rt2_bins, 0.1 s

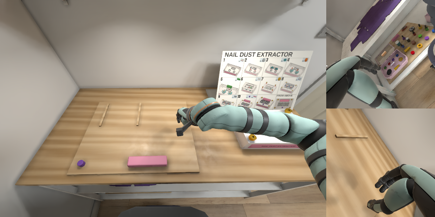R 463 -78 884, 0 0 -100, 96 29 0, 26, tips 12 20 105, 18 59 106, 4 59 106. L 70 331 469, 0 0 -100, -100 0 0, 81, tips 13 10 103, 18 -89 104, 3 -89 105. Base. Head 0 38. Camera 174 0 1312, 66 0 -75, 0 -100 0

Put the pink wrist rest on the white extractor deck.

0 118 144 126 128 128 121 170 128 128 128 128 128 128 128 128 128 128 128 128 128 128 128 0 128 128 128 128 128 128 128 128 128 128 128 128 128 128
